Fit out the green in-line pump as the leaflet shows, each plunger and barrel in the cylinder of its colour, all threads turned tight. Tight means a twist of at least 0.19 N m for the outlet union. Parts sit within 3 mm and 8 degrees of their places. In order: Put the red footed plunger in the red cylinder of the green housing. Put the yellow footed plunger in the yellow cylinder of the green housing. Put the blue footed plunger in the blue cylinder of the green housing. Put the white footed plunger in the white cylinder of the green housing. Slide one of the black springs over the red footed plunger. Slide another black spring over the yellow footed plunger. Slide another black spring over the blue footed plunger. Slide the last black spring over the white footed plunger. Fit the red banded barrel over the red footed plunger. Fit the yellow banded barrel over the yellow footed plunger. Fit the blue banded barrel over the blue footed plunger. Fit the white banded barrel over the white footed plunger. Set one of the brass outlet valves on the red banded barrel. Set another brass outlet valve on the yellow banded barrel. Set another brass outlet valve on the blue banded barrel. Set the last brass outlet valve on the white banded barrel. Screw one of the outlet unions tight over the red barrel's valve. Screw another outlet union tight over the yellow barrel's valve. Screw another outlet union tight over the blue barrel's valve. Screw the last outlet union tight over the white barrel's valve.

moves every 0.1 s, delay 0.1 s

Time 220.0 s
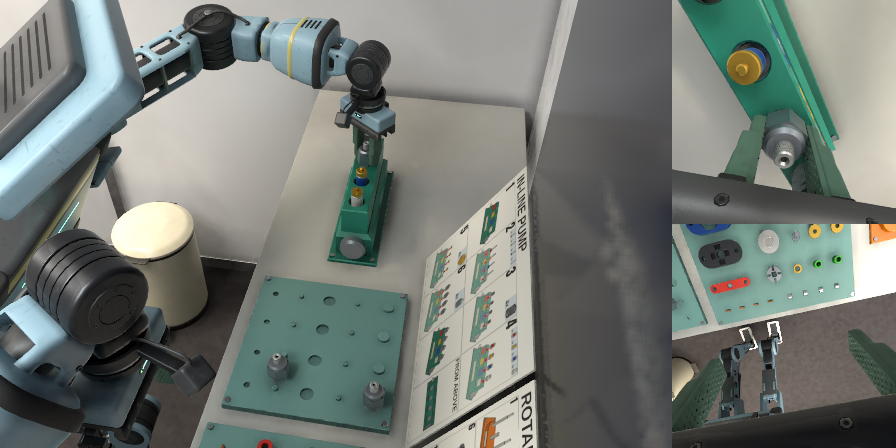C544 R448654338500600499483499401110e396633291 L512718526499600501439499579033e437657546

L500500500500523501500
L500500500500520501500
L500500500500517501500
L500500500500512501500
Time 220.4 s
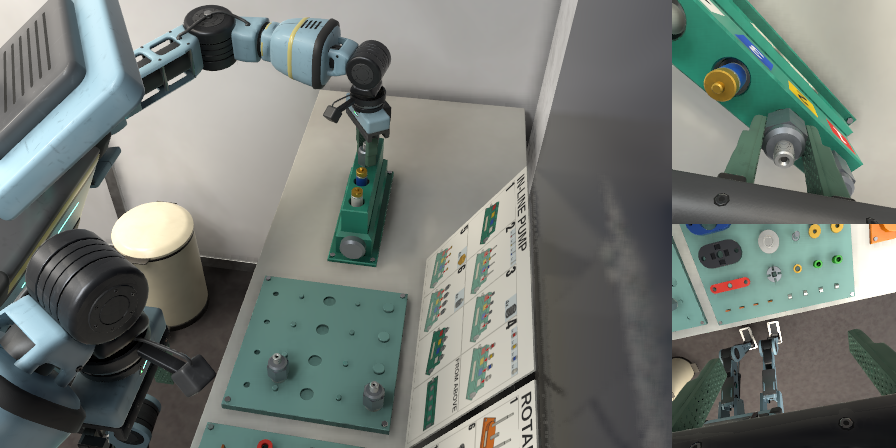C544 R448654338500600499483499401110e396633291 L512718526499600501466499594033e437658546

L500500500500507501500
hold
L499500500
hold
L499500500500504500512
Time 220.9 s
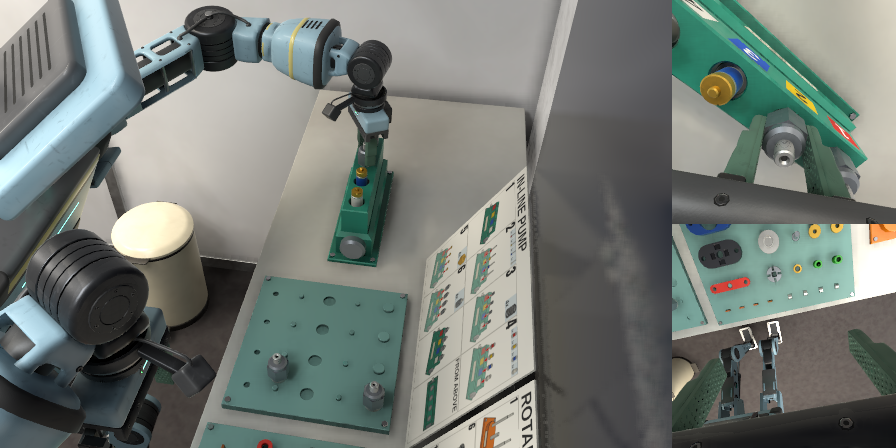C544 R448654338500600499483499401110e396633291 L512718526498600501471499596033e438658546

hold
hold
hold
hold
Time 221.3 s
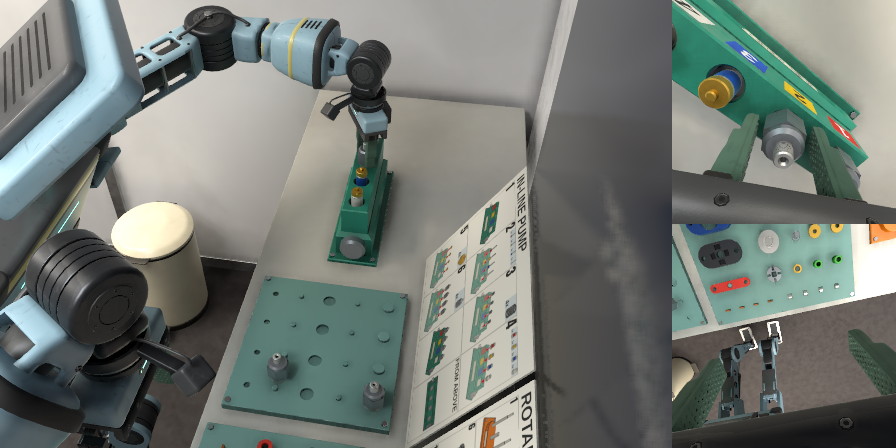C544 R448654338500600499483499401110e396633291 L511718526498600501474499596045e437658546

hold
L500488500
Re500500500 L499476499500499500503e500489499
L497466493500495500500e500485498
L494465485500489500500e500486498
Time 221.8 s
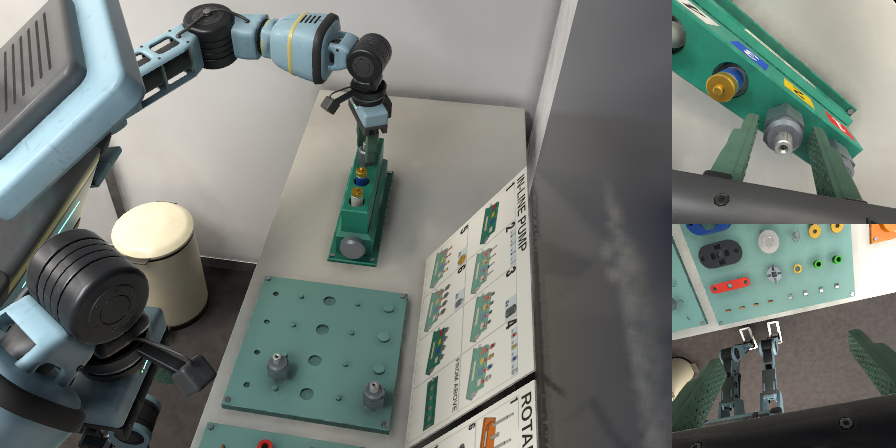C544 R448654338500600499483499401110e396633291 L511713526498600501474499596046e437656546

L489478471501477500500
L485495459501467501500
L483505453500462501500
L482508451500460500500e505498495
